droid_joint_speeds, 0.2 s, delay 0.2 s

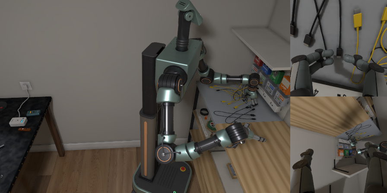R joints 11 41 122 86 -80 -127, 477 -177 286, 30 76 -58, -93 36 0, 126, tips 0 -75 146, 12 74 147, -12 74 147. L joints 14 25 89 20 -98 -44, 503 408 32, 8 8 -99, -74 67 0, 22, tips 0 20 130, 12 -19 130, -12 -19 131. Torso joints 799. Base. Camera 325 -1096 1096, -32 73 -60, 91 40 0

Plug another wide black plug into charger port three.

[0.00, 0.00, 0.00, 0.00, 0.00, 0.00, 0.00, 0.000, 0.000, 0.000, 0.000, 0.000, 0.000, 0.000, 0.000, 0.000, -0.03, -0.04, -0.14, -0.05, 0.16, -0.09, 0.83, 0.000, 0.000, 0.000, 0.000, 0.000, 0.000, 0.000, 0.000, 0.000, 0.000, 0.000, 0.000, 0.00]
